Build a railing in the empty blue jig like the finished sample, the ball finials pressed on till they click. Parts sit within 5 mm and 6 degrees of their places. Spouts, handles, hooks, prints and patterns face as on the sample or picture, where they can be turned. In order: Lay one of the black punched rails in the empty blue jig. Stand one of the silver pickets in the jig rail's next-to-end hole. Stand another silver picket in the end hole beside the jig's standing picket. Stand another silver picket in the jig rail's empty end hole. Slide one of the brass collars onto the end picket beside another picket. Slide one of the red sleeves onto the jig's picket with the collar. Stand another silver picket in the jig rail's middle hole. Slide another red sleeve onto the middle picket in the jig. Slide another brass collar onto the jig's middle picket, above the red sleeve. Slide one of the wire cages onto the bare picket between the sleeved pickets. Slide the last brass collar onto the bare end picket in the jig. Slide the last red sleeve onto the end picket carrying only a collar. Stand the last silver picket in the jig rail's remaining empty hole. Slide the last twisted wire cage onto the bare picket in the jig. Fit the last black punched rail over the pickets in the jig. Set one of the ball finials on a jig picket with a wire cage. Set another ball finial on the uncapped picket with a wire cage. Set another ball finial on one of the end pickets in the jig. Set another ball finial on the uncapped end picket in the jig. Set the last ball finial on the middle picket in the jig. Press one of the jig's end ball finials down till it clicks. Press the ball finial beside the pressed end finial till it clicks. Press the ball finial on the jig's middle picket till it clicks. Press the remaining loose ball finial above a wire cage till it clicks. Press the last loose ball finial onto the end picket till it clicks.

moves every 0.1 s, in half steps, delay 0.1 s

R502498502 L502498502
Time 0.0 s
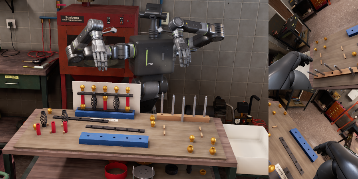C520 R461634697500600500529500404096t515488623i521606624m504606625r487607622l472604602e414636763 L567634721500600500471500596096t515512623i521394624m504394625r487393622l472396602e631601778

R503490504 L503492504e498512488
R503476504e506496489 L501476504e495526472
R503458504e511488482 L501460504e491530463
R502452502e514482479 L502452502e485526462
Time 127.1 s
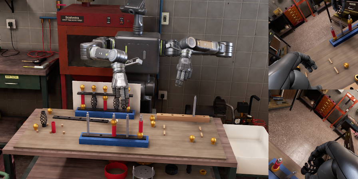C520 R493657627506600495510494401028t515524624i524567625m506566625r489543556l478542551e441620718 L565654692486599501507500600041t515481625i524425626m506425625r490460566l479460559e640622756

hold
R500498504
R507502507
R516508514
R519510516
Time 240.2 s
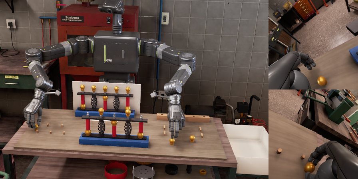C520 R376707660498600495459495409021t515526625i524562626m506561626r490540566l478539559e354641755 L553698629501600495490505599057t515489625i523417625m506417625r490460566l479461560e581635727

Rt500504499i500498499m500498499 Lt500500499i500499500m500501500r501500500l501500500
Rt501508497i499497498m500497497r500500499l500500499 Lt500501500i500501500r500500501
Rt501513496i498496498m500495497r500500497l501500497 Lm500499500r500500501
Rt501514496i499494498 Li500501500
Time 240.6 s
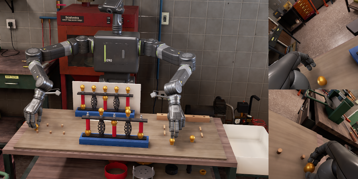C520 R376707660498600495459495409019t515527624i524561625m506561625r490540565l478539558e354641755 L553698629501600495490505599056t515488624i523418625m506418625r490460566l479461560e581635727

Rt501512497i499494498r500500497l501501497
Rm499494497r500500497l501501498
Rl500500498 L501508502t500495500i500505500m500505500
Rr500500497l500500498 L503526501
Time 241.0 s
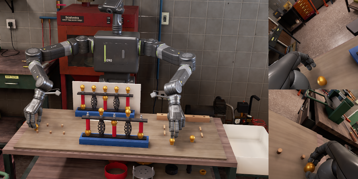C520 R376707660498600495459495409019t515527624i524561625m506561625r490540561l479540555e354641755 L553698629501600495490505599054t515488624i523418625m506419625r490460567l479461560e581636727

L504542502t500495500i500505500m500505500
Rm500495498r500501497l500501498 L504546502t500496500i500505500m500505500
L503534501t500496500i500505500m500505500
Lt500496500i500505500m500505500
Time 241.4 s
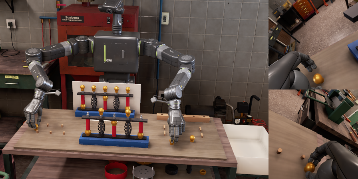C520 R376707660498600495459495409019t515527624i524561625m506561625r490541558l478541553e354641755 L553706629501600496490504599041t515482624i523426625m506426625r490460567l479461560e580640727

Rr500501499l500501498 L501502502t500496500i500505500m500505500
Lt500496500i500505500m500504500
Lt500496500i500505500m500504500
Rr499501499 Lt500495500i500505500m500504500
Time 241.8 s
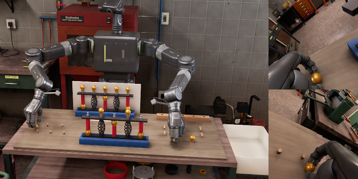C520 R376707660498600495459495409019t515527624i524561625m506561625r490542557l478542551e354641755 L553707629501600495490505599031t515477625i523432625m506431625r490460567l479461560e580640727

Lt500495500i500505500m500504500
Lt500495500i500505500m500504500
Lt500495500i500505500m500505500
Lt499500500i500501500m500505500
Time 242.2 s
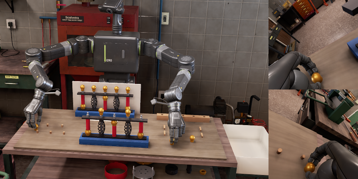C520 R376707660498600495459495409019t515527624i524561625m506561625r490542556l478542551e354641755 L553707629501600495490505599022t515473625i524436626m506437625r490460567l479461560e580640727

Lm500505500
Lt500495498i500503499m500500499r500500499
Lt501488498i500505499m500501499r500500498l500500498
Lt501490498i500504499r500500497l500500497
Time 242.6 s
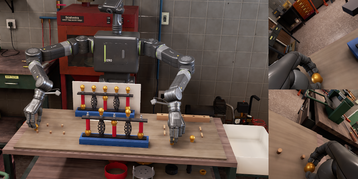C520 R376707660498600495459495409019t515527624i524561625m506561625r490542556l478542551e354641755 L553707629501600495490505599020t515473624i524437625m506438625r490460566l479461559e580640727

Lt501491498i499505499m500503499r500500497
Lt501491498r500500497l500500497
Lr500500497
Li499506498m500504498r500500497l501499498
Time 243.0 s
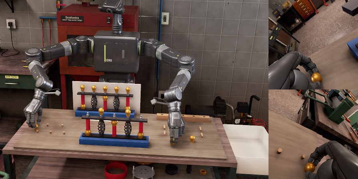C520 R376707660498600495459495409019t515527624i524561625m506561625r490542556l478542551e354641755 L553706629501600495490505599019t515472625i524437626m506438625r490460562l479461556e580640727

L500500500t501490498r500500497l501499498
Ll500499498
Lr500499497l500500498
Lt502489497l500500498
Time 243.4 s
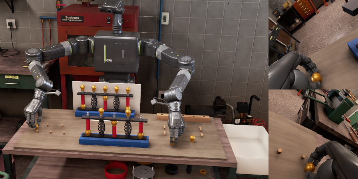C520 R376707660498600495459495409019t515527624i524561625m506561625r490542556l478542551e354641755 L553707628501600495490505599019t515472625i524437625m506438625r490460559l479460553e580640726

Ll500499498
L502496503i499506498r499499499
L501480502i499507498
L499460503m500505498r500499499
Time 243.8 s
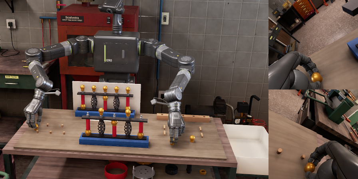C520 R376707660498600495459495409019t515527624i524561625m506561625r490542556l478542551e354641755 L553705628501600496490504599019t515472624i524437625m506438625r490459557l478459551e580640726

L491434501t501489497r500499499l500499500
L479414501e502460499
L460400499t501488497r500499499e490452492
L443394500e482454486
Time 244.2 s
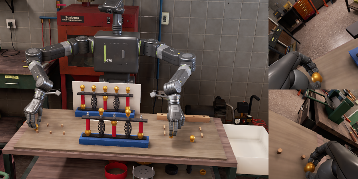C520 R376707660498600495459495409019t515527624i524561625m506561625r490542556l478542551e354641755 L550692628501600495490505599019t515472624i524437625m507438625r490458556l478458551e580633726

L426394499t502488497e470452481
L420402500500500500500
L415404499
L415416499
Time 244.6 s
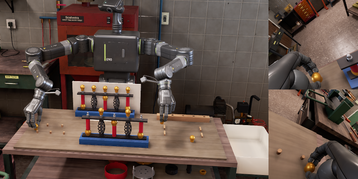C520 R376707660498600495459495409019t515527624i524561625m506561625r490542556l478542551e354640755 L536674628501600495490505599019t516472624i524437625m507438625r490457556l478458551e574625723

L416428498
L425444500
L439464500
R501496502 L456480501
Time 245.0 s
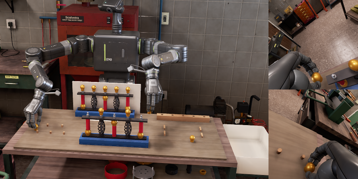C520 R376707660498600495459495409019t515527624i524561625m506561625r490542556l478542551e354640755 L520662627501600495490505599019t516472624i524437625m507438625r490457556l478458551e565620718

L477490500e477488493
Le489494497
hold
hold
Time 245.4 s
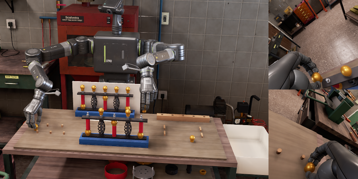C520 R376707660498600495459495409019t515527624i524561625m506561625r490542556l478542551e354641755 L517661627501600495490505599019t516472624i524437625m507438625r490457556l478458551e563619718

hold
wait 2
L504498502
hold
hold
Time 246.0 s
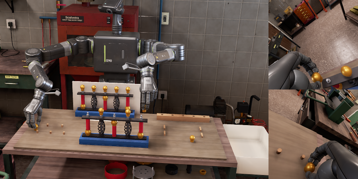C520 R376707660498600495459495409019t515527624i524561625m506561625r490542556l478542551e354641755 L517662627501600495490505599019t516472624i524437625m507438625r490457556l478458551e563619718

L502498503
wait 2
L496502505
Rt500512497i499493498r500501500 L487508506
L483512506
L486512504
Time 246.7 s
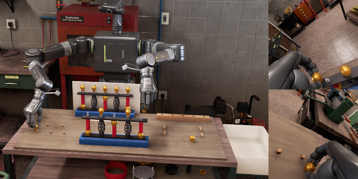C520 R376707660498600495459495409019t515527624i524561625m506561625r490543556l478542551e354641755 L516663627501600495490505599019t516472624i524437625m507438625r490457556l478458551e562620717

L492510503
L498512504
L502512503
L504514502
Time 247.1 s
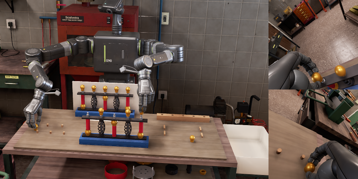C520 R376707660498600495459495409019t514527624i524561625m506561625r490543556l478542551e354641755 L514666628501600495490505599019t516472624i524437625m507438625r490457556l478458551e562621717

L504512502
L501510502t501488497i498508498m499504499
L501504502
hold
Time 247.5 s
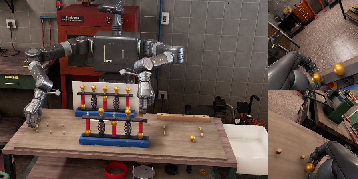C520 R376707660498600495459495409019t514527624i524561625m506561625r490543556l478542551e354641755 L514669627501600495490505599019t516472624i524437626m506438625r490457556l478458551e562622717

hold
hold
hold
L502496503
hold
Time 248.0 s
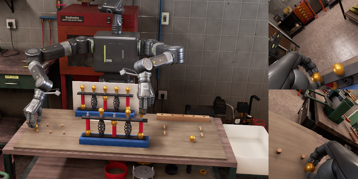C520 R376707660498600495459495409019t514527624i524561625m506561625r490543556l478542551e354641755 L514669627501600495490505599019t516472624i524437626m506438625r490457556l478458551e562622717

hold
R503480501 Lt500494499i499504499m500502499
R506460501t502512497i498493498m500495499 L502494503t500501500i500501500m500501500
R514438496 Li500499500m500499500
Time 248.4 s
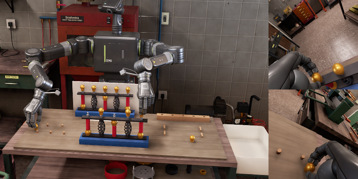C520 R376703660498600495459495409019t514527624i524561625m506561626r490543556l478542551e353640755 L514668628501600495490505599021t515473625i524437626m506438625r490457556l478458551e562622717

R529428494500498500500e508470483 L502490503t500501500i500498500m500498500
R552418482500496500500 L504476502t500501500i500497500m500497500
R573416473501494502500 L507458503t500503500i500497500m500497500
R589424468501492502500 L524452504t500508500i500491500m500491500r500500503l501502502
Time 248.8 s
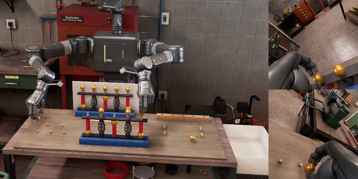C520 R384690656498600495461495408019t515527624i523561626m506561626r490543556l478542551e356635751 L514664628501600495490505599025t515474625i524434626m506435625r490457556l478458551e562620717

R594430465500492500500 L549458507t500512500i500487500m500486500r500501504l500501503e529482517
R600434464500492500500 L583480512t500513500i500486500m500485500r500502507l501502505e555492527
R600436464500492500500 L607502516t500508500l500501504e569500535
R604440463500490500500e566476443 L619528520r500500504
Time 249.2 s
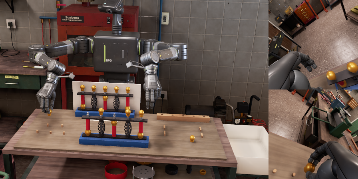C520 R402678649498600495466495406019t515527624i523561626m506561626r490543556l478542551e366630740 L527660629501600495490505599054t515488625i524419626m506419625r490459562l479460556e570618721

R604444463500490500500e573474443 L620540519r500500502l500500502
R606446462500490500500e578474447 L618550519r500500502
R603452462498492501500e585478447 L612558517l500500502
R603458462497492499500e588482452 L608566518r500500502
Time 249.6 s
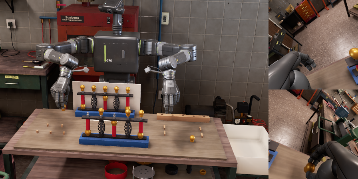C520 R422668642498600496472495404019t515527624i523561626m506561626r490543556l478542551e380626730 L550670632500600495490505599056t515489625i524418626m506418625r490459565l478460558e584623730

R600460464497494499500e591478457 L602566516r500501501
R590466467499494498500 L602570516
R576480471 L595576516l501501501
R557488478 L585576515
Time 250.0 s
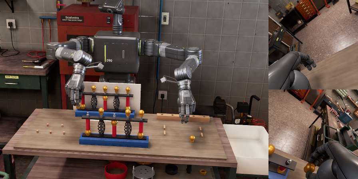C520 R440663635499600495475495403019t515527624i523561626m506561626r490543556l478542551e396622723 L569684635500600495490505599056t515489625i524418626m506418625r490460566l478461559e592630736

R541492486 L568572512
R519494493 L546562509
L523548507
R497498502 L507526503
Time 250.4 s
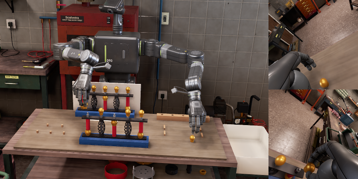C520 R446662632499600495475495403019t515527624i523561626m506561626r490543556l478542551e403622722 L580696636500600495490505599056t515489625i524418626m506418625r490460566l479461560e594635739

L499508503
R498498504
hold
hold
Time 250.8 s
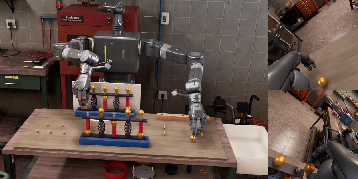C520 R445662632499600495475495403019t515527624i523561626m506561626r490543556l478542551e403622722 L580698636500600495490505599056t515489625i524418626m506418625r490460566l479461560e594636739

hold
hold
R495496503 L495496503
hold
L495496503
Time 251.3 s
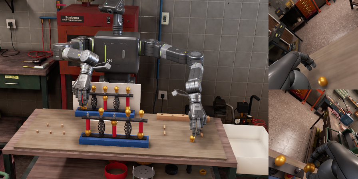C520 R445662632499600495475495403019t515527624i523561626m506561626r490543556l478542551e402622722 L580698636500600495490505599056t515489625i524418626m506418625r490460566l479461560e594636739

L497496502
hold
Rm500494497
R502500503 L498506504t500496500i500504500m500505500
R508506502 L498524504
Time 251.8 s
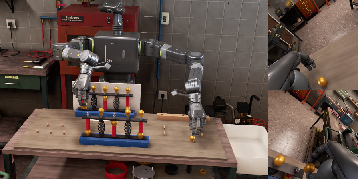C520 R445662632499600495475495403019t515527624i523561626m506561626r490543556l478542551e402622722 L580698636500600495490505599054t515488625i524419626m506419625r490460566l479461560e594636739

R515510502 L499540503t500495500i500505500m500505500
R516510499 L499544503t500496500i500506500m501505500
R510510501 L499534503t500496500i500506500m501505500
R504512502 L498516504t500496500i500507500m500505500
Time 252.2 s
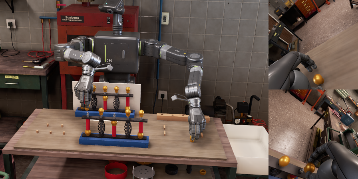C520 R449665632499600495475495403019t515527624i523561626m506561626r490543556l478542551e405624721 L580707636500600495490505599040t515482625i524427626m507427625r490460566l479461560e593639738

R500512504 Lt500495500i500507500m500505500
R498512504 Lt500495500i500507500m500505500
R497512502 Lt500495500i500508500m500505500
R497512502 Lt500494500i500508500m500505500
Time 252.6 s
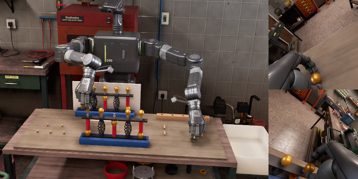C520 R449667632499600495476495403019t515527624i523561626m506561625r490543556l478542551e405625721 L580707637500600495490505599028t516477625i524435626m506432625r490460566l479461560e593639738

R498508501 Lt499494500i500508500m500505500
Lt499494500i500504499m500505500
R498498504 Lt500499499i500502499m500505500
Lm500506500
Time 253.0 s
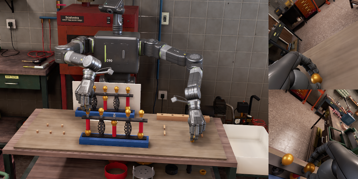C520 R449669632499600495476495403019t515527624i523561626m506561625r490543556l478542551e405626721 L580706636500600495490505599021t514475625i524439626m506437626r490460566l479461560e593639738

Lt501492498i499507498m500502499l500500499
Lt501486497i499508498m500502498r500499498l500500498
Lt501485497r500500497l501500497
Lr500500497
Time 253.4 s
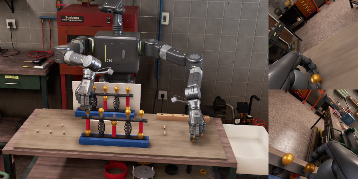C520 R449669632499600495476495403019t515527624i523561626m506561625r490543556l478542551e404626721 L580707636500600495490505599020t514474625i525440626m507438625r490460564l479461558e593639738

Lt502488498m499504498r500500497l501499497
Rt500509498i499495498m500496498 L497494502r500500497
Rt500503499i500498499m500499499 L497480502i498508498r500500497l500500498
R499496503t500499500i500501500m500501500 L494460501t502488497m500505498r500500497l500500498
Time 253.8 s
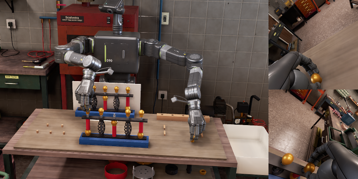C520 R449669632499600495476495403020t515527624i523561625m506561625r490543556l478542551e404626721 L580706637500600495490505599019t514473625i525440626m506438625r491460561l479460555e593639738

R498494504t500499500i500501500m500501500 L481436500l500500498e502472499
R498490504t500499500i500502500m500502500 L462424500500502500500t502487497r499499497l500499498
R498478504t500498500i500503500m500502500 L435414498i498508497l500499498
R496464505t500495500i500507500m500507500r500499501l500499501 L415414496500504500500t502485496i498509497m500506498
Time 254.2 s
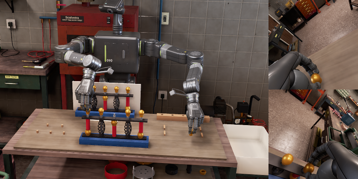C520 R449666632499600495475495403025t515524624i524564625m506564625r490543556l478542551e405625721 L572691636500600495491505599019t514473625i524441626m506438625r490459557l479460552e593634738

R491452515t500494500i500509500m500510500r500500503 L401416493500506500500r500499499l500499499
R480448529500498500500t500497500r500498506l500499504e470468512 L399420492500506500500
R465454553502494496500i500504500r500499503 L396422492500506500500r500498499l500499499e463464467
R448460572502490492500r500497504l501499506 L395424495500506500500
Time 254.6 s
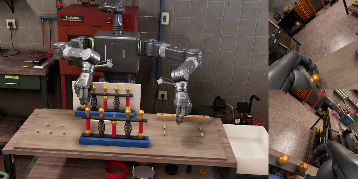C520 R446659636499600495477495403037t515520624i524572625m506573625r490541561l478540554e399620723 L555679634500600495494505600019t514473625i525441626m506438625r490458557l478459551e588628733

R437470589503486489500r500498504 L391426495500508500500
R434478595503484486500l501499504 L388430494500508500500
R435486597505484485500 L390434493500508500500
R438490593503484486500r500501501 L390438493500506500500e432466460
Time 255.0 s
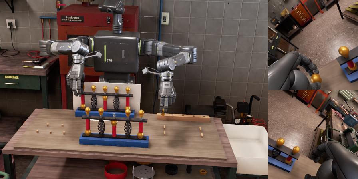C520 R434654653508600496486498401038t515520624i524573625m506573625r490539565l479539559e377620733 L535666633500600495499505600019t514473625i525441626m506438625r490457556l478458551e579622726

R443496587503486489500r500501501 L387442493500506500500
R450498576502490492500e429512561 L384446492500506500500
R462496559 L382450491500506500500
R474498542 L382460491498506501500
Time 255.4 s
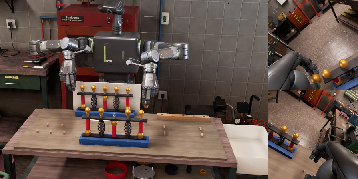C520 R425653667514599498492499400038t515520624i524573625m506573625r490540566l479539559e362623745 L513655631500600495503505600019t514473625i525441626m506438625r490457556l478458551e564616719

R487500525 L383480493498506501500
L384494492498506501500
L400514494500504500500
L422530496
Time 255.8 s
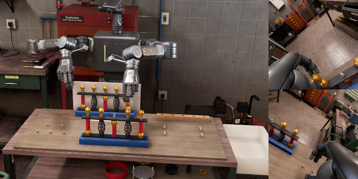C520 R423654670514599498492499400038t515520624i524573625m506573625r490540566l479539559e360623747 L491654629500600495507505600019t514473625i525441626m506438625r490457556l478458551e547616714

L454538498t503486497e460516492
L478536499e482514497
L496522500
hold
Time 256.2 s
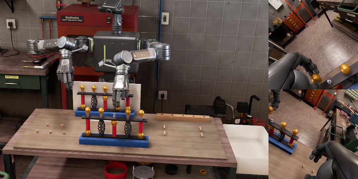C520 R423653670514599498492499400038t515520624i524573625m506573625r490540566l479539559e360623747 L484661628500600495506505600019t514473625i525441626m506438625r490457556l478458551e542618712

hold
L502496503500502500500
hold
hold
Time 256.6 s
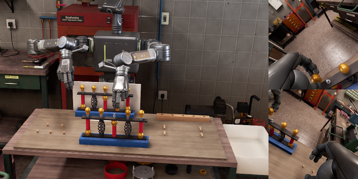C520 R423653670514599498492499400038t515520624i524573625m506573625r490540566l479539559e360623747 L484661628500600495507505600019t514473625i525441626m506438625r490457556l478458551e542618712

hold
hold
hold
R506498501 L507498503
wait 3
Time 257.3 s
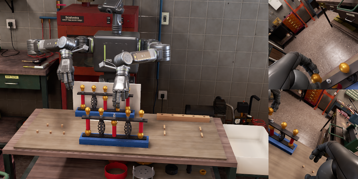C520 R424654670514599498492499400038t515520624i524573625m506573625r490540566l479539559e360623747 L485661628500600495507505600019t514473625i525441626m506438625r490457556l478458551e543618712

L493504504
L484510508
L479512508
R502498503 L482510509
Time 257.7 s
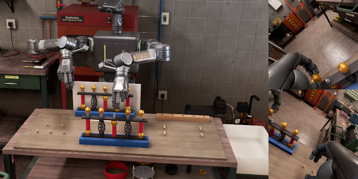C520 R424654670514599498492499400038t515520624i524573625m506573625r490540566l479539559e360623747 L483663629499600495507505600019t514473625i525441626m506438625r490457556l478458551e541619712

L492510505
L498512504
L502514503
L502514503
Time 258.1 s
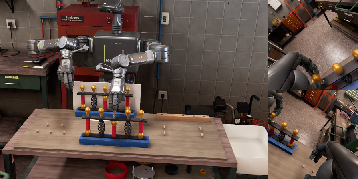C520 R424654670514599498492499400038t515520624i524573625m506573625r490540566l479539559e360623747 L481665629500600495507505600019t514473625i525441626m506438625r490457556l478458551e540621712

L504512502
L504510502
hold
hold
